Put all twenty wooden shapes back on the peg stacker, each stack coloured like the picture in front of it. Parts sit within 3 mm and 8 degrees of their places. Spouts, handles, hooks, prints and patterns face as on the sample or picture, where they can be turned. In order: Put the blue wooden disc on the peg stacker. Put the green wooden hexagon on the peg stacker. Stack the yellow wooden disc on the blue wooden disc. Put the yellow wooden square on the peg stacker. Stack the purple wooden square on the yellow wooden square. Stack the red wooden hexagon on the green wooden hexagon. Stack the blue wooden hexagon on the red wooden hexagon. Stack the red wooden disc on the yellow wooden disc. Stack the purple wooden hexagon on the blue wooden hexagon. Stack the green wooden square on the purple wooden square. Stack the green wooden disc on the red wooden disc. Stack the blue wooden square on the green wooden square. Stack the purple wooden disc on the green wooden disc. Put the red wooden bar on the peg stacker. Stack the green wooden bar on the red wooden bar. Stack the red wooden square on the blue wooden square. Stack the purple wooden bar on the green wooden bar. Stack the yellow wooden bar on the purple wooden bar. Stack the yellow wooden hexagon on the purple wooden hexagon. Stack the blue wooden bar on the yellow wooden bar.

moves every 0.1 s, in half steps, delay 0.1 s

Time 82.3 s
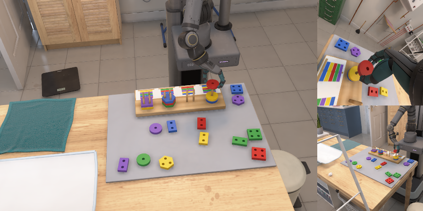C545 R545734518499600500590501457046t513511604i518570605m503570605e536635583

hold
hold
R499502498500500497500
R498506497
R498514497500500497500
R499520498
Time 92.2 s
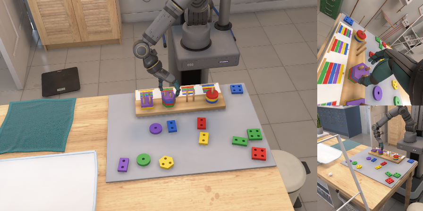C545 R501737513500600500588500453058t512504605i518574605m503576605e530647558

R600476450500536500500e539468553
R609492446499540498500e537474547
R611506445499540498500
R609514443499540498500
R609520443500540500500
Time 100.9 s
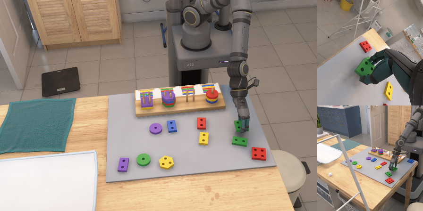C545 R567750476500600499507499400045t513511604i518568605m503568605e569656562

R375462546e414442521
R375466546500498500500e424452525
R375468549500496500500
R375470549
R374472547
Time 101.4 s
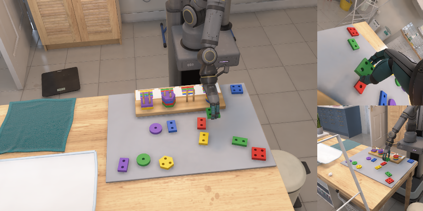C545 R540742487501600499509499400045t513511604i518568605m503568605e551643568

R375474546501498502500
R375474546501496502500
R374476547
R374476547
R374480547502498499500e474502492
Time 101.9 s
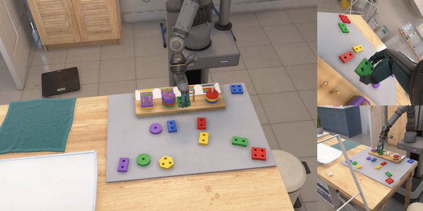C545 R512736498500600499511499401045t513511604i518568605m503568605e539638573

R375480546
R381486544t499514498m501494499
R389492541501498502500
R407500535
R426504527
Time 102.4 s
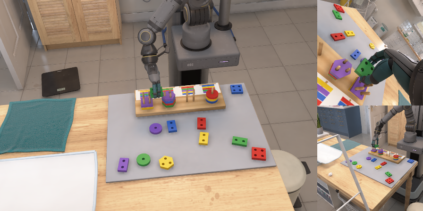C545 R486732508501600500513500401045t511511604i518568605m504568605e533640569

R451510518500498500500
R471512508
R488510504
hold
Rt502514498m500494499
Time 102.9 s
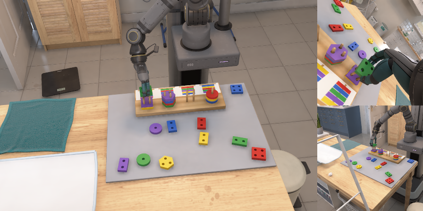C545 R477734511501600500514500401045t511511604i518568605m504568605e528643564

hold
hold
hold
R500502497500506503500
R502506496501510504500
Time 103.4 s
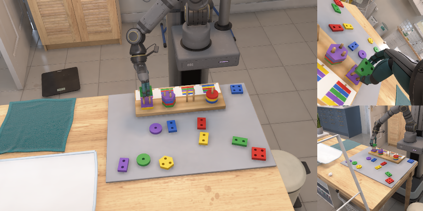C545 R477734511500600500514500401045t512511604i518568605m504568605e528643564

R500512497
R502518499500504503500
R500524500
R500526500
R500532500
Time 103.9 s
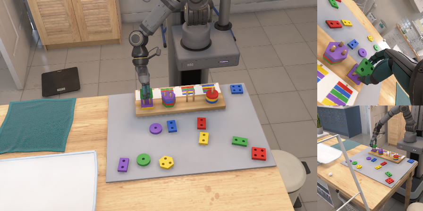C545 R477738511498600500509500400045t512511604i518568605m504568605e529643563

R500536500e496520471
R500538500e496520471
R500534500
R500526500
R500516500
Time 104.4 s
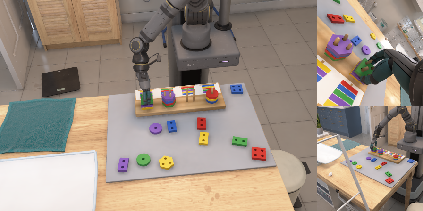C545 R477746511498600500509500400045t512511604i518568605m504568605e527647558

R500508497
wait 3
R500500500t501507500i500496500m500497500
Rt500501500i500500501m500500501
Rt500499500i500501500m500501500
R500498500t500498500i500501500m500502500
R500490500t500498500i500502499m500502499
R499478498500500497500t500497500i500503500m500503500
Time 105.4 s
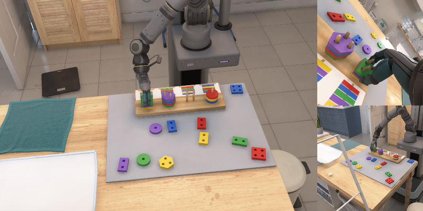C545 R477747511498600500509500400049t512508604i518570605m503570606e527648557

R499454498t500492500i500508500m500508500
R499430496500502497500t501491500i500509500m500508500
R499410481502506499500
R499404461500508497500t501497500i500503500
R498422430500510497500
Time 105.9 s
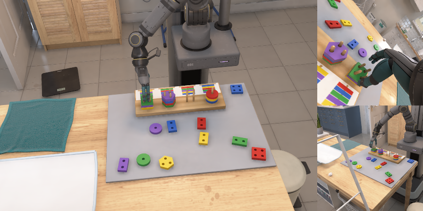C545 R477736510499600500508500400066t512500604i518579605m503578605e529643563

R497452404500510500500m500501500e519522464
R498486385500512500500
R499508380500512500500
R498526381500512500500
R497538384500510500500
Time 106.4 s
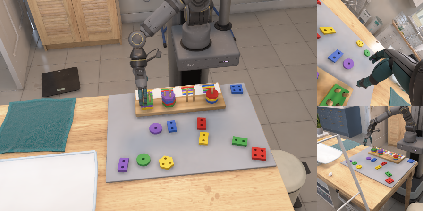C545 R477726490500600501500501400068t513499604i518580605m503580605e532648556

R498548385498510501500
R498552388497512500500
R497558391497512500500e481592440
R497562394497512500500e477600445
R497566401498510501500
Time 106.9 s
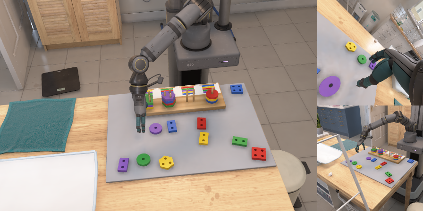C545 R476736464501600501491501400068t513499604i518580605m503580605e529665541

R497566411498510501500
R497562428497510500500
R497556445497508500500
R497544465497506500500
R498534480
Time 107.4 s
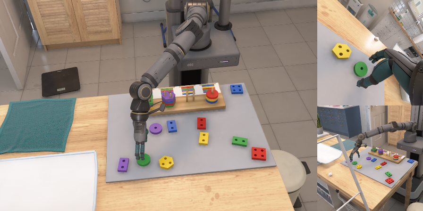C545 R476750446500600501484501401068t513499604i518580605m503580605e521687534

R499520491
hold
hold
hold
R498510501t500504500i500497500m500497500
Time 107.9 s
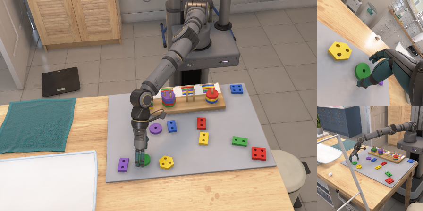C545 R475754443501600500482500402068t513499604i518580605m503580605e518692534

R498520501498500501500t500509500i500492500m500492500
R497524500t500513500i500488500m500488500
R498520501t500504500i500498500m500496500
R498514501t500505500i500497500m500499500
Rt500510499i500494499m500498499
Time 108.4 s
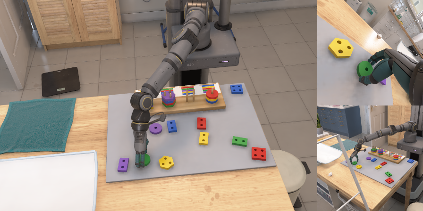C545 R475758443500600500483500402050t513508604i518572606m503571605e518694534

Rt501515498i500490499m500495499
hold
Rt501514498i499490499m500494499
R500496500
R500486500
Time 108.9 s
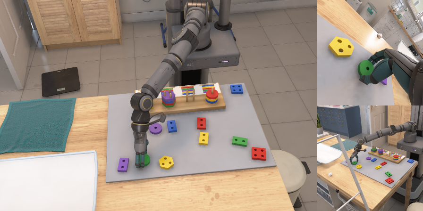C545 R475759443500600500482500402046t513511604i518570605m503570605e518694534

R502472503501498502500m500495500
R516458518501488502500
R535450539501478502500
R559450561500466500500e561396515
R575454579502458499500e562392527
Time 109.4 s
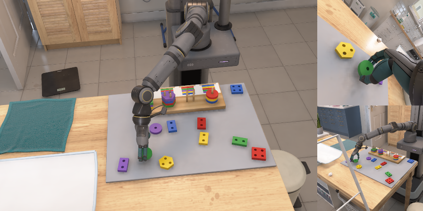C545 R478751447499600500491500400046t513511604i518570605m503570605e522686534

R585460589502454499500
R587464593502454499500
R587468593502454499500
R587470593502454499500
R587470593502454499500
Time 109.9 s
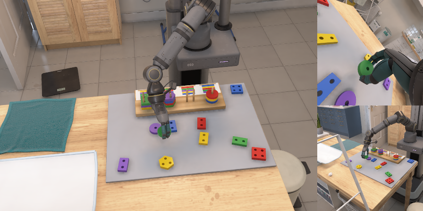C545 R497743466499600499525499403046t513511604i518570605m503570605e533663542

R585472594503454500500
R585474594503454500500
R585476594503454500500e518446566
R585478594502454499500e515450568
R585480594502452499500
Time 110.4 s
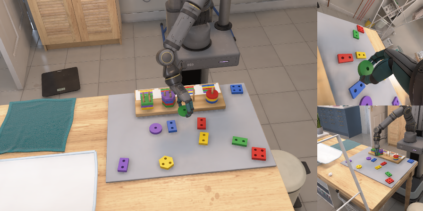C545 R517737487499600499556500417046t513511604i518570605m503570605e538647557

R585482594502452499500
R584482592502454499500
R580486590502456499500
R575490584503460500500t499514498m501495499
R563496570503466500500
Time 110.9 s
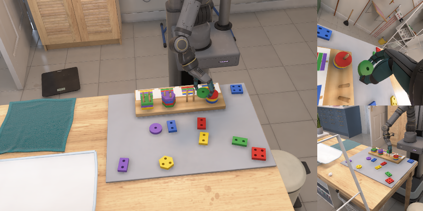C545 R536734507500600499581500442046t513511604i518570605m503570605e538638574

R552500554502474499500
R533504535500482500500
R520506520500488500500
R509504509
hold
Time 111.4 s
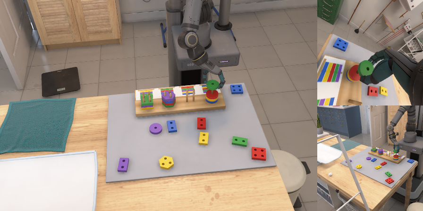C545 R545734517499600499590500456046t512511604i518570605m504570605e536635582

Rt502514499
R499500498502500499500
hold
hold
R497504500498500501500
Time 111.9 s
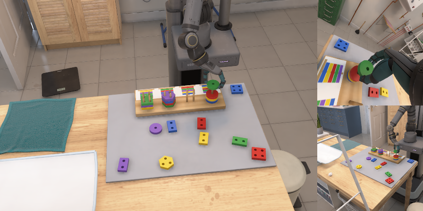C545 R546734517500600500590500457046t513511605i518570605m504569605e536635582

R498508501
R498516501
R498520501
R497526500
R499530498498500501500
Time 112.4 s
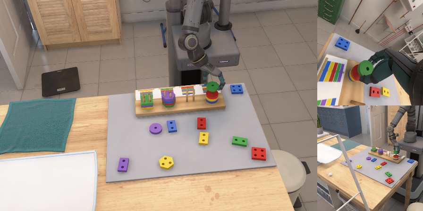C545 R545737518499600499590500457046t513511605i518570605m504569605e537635580

R499534498
R500532500
R500526500
R500518500
hold
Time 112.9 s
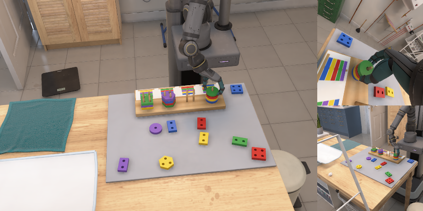C545 R545744518499600498590500457046t513511605i518570605m504569605e539637575

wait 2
R499500498t500507499i500495500m500498500
Rt501500500i500499500m500499500
Rt500499500i500501500m500501500
R499498498t500499500i500502500m500502500
R499490498502500499500t500498500i500503500m500503500
R499478498t500498500i500503500m500503500
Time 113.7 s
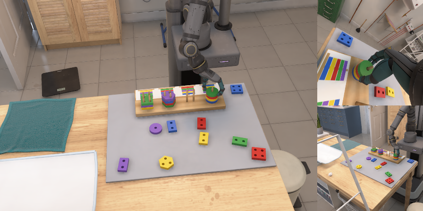C545 R545744518499600498590500457050t513509605i518572605m503571605e540638574

R500452500t500491500i500508500m500508500
R500432500502500499500t500490500i500508500m500508500
R500432500i500506500
R499448498503500498500
R499472498
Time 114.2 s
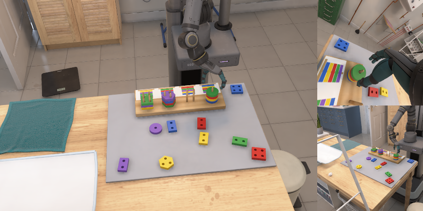C545 R545733518500600499590500457068t513499605i518580605m503580605e536635582

hold
hold
hold
B500501500
B497509500
B492523499
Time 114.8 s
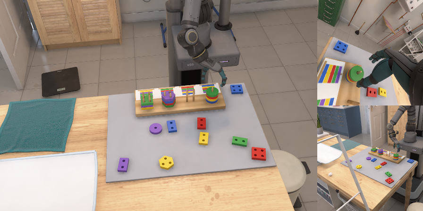C545 R545731518500600500590500457070t513498605i518581605m503580605e535634585

R504498502 B487537499
B486542499
B488538499
B492525499
hold
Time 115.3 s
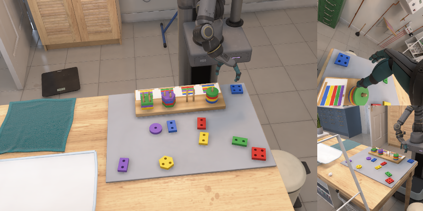C545 R562730525500600500590500457070t513498605i518581605m503580605e551634592

hold
hold
hold
hold
hold
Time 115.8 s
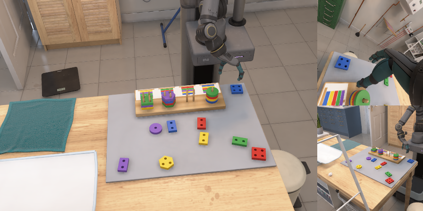C545 R564731526500600500590500457070t513498605i518581605m503580605e553634593

hold
R506510505500494500500i500498500
R514522512500488500500t500505501i500496501m500498500
R521536519500480500500t500502500i500498500
R526544526500474500500t500503500i500497500
R531554529500468500500t500507500i500495500m500497500
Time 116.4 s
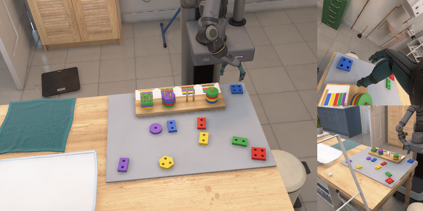C545 R566734528500600500593500462065t513500605i518578606m503579605e555635591

R532560531500466500500t500499500i499500500m500499500
R530562528500466500500i500502500m500501500
R526558526500468500500
R521552519500472500500
R516544515500478500500i500501500
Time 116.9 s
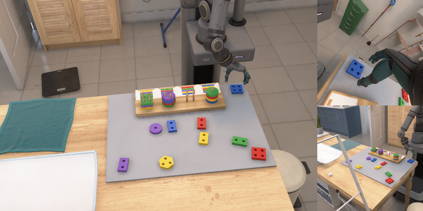C545 R573747534500600500599500487065t513501605i518578605m503578605e560638581

R509534509500484500500
R505522504499490498500
R501512502499494498500
hold
hold
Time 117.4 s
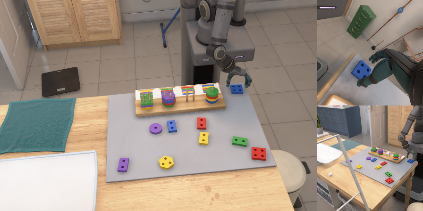C545 R575754536500600500600500499066t513500605i518578605m503579605e563642574

hold
R499510498501500502500t500503500i500495500m500494500
R497520500t500509500i500489500m500489500
R497524500t500509500i500488500m500488500
R497520500t500509499i500496500m500495500
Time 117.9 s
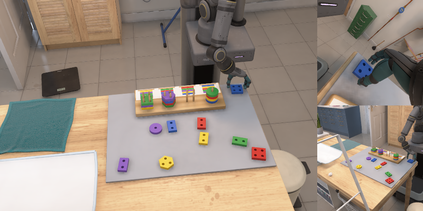C545 R575756536500600500600500500054t513505605i518572605m503572605e564643573

R500512500t500507499i500496500m500495500
Rt500501500m500499500
R500502500t500504500i500493499m500496499
Rt500506500i500493499
Rt500511499i500492499m500495499
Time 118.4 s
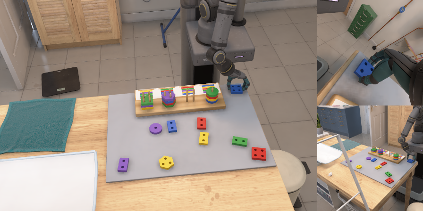C545 R575759536500600500600500500046t513508605i518567605m503567605e564644570

Rt501513499i500492499m500495499
Rt501514499i500491499m500494500
R499498498t501514499i500490499
R499488498m500494499
R497472500500502500500
R490448497500512500500
R478430494500524500500
R455420486499536498500
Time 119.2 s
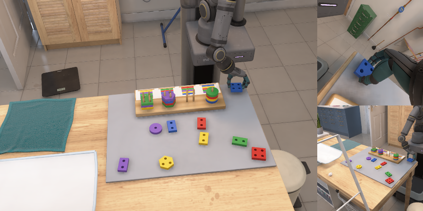C545 R575754536499600500600501497045t513508605i518566605m503566605e563642574

R432420480500542497500
R411430476502546499500
R398442472502546499500
R390454468500546500500
R388464468500546500500
